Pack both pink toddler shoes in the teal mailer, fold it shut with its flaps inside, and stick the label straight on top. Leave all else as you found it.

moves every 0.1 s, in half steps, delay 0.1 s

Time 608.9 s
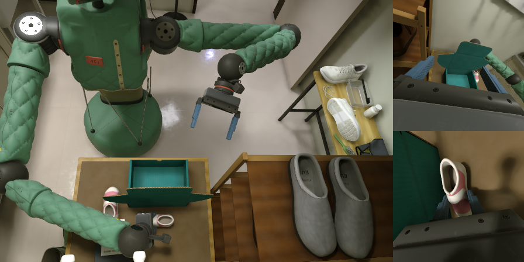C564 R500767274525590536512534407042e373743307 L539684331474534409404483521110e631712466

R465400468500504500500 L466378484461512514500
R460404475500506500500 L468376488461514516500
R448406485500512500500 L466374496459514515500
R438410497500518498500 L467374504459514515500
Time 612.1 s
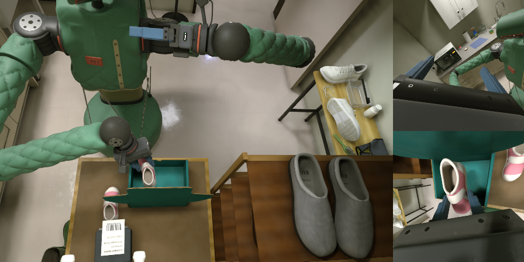C564 R496737317539590479409534476042e358721305 L485629360402520507519571568110e623681424

R573546499500526500500 L522584455508484467500e501500506
R559536500500520500500 L518568465507486473500e499498504
R540524501500514500500 L512546478505490481500
R522512502498508500500 L506526489502494488500
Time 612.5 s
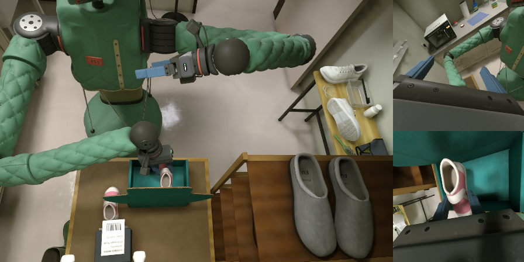C564 R511747316535590473406534492042e373724304 L490647351409541499526561574110e623681425

L501510496
hold
R498496502
hold
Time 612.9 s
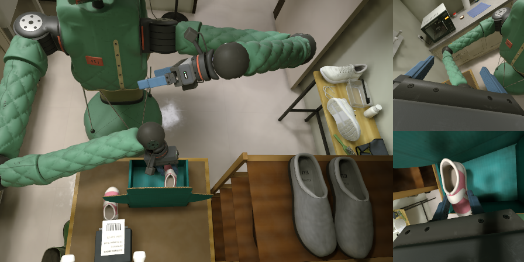C564 R513748316534590472406534494042e374724304 L491649350410544497527560575110e624681425

hold
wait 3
L493494503
L493494505
hold
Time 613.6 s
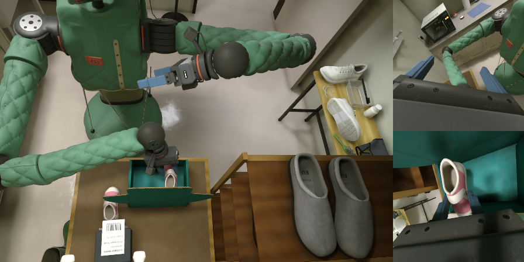C564 R513748316534590472406534494042e374724304 L490649350410544497527560575110e623681425

hold
hold
R498508500 L500504498502498498500
R498524498 L505514495503496494500
R499550494 L514530488504494489500
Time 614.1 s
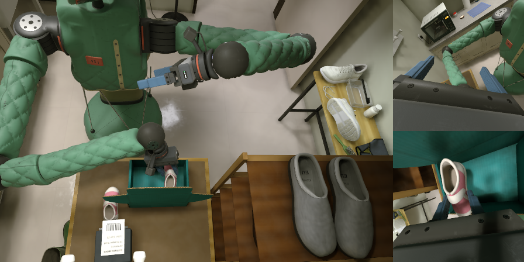C564 R513751316534590472406534494042e374726304 L491650349411545496527559576110e624681426

R498570489 L525544484507490485500
R498582489 L534560478509486481500
R498576489 L539568474510486477500e506510513
R499564494 L537566476510486477500e504506511
